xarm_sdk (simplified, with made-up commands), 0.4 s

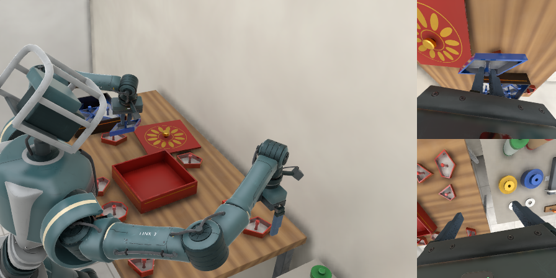R 499 -334 241, 0 1 -100, 0 -100 -1, 110. L 446 439 119, 9 35 -93, -97 26 1, 13. Base. Camera -192 -1029 1103, 48 68 -55, 85 -53 9
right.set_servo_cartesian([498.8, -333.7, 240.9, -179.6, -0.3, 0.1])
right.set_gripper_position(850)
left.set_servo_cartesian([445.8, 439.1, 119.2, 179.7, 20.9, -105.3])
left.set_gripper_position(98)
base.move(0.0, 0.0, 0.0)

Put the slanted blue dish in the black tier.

right.set_servo_cartesian([498.6, -333.9, 240.8, -179.7, -0.3, 0.1])
left.set_servo_cartesian([435.8, 564.5, 119.4, 179.7, 21.2, -105.3])
left.set_gripper_position(0)
base.move(0.0, 0.1, 0.0)
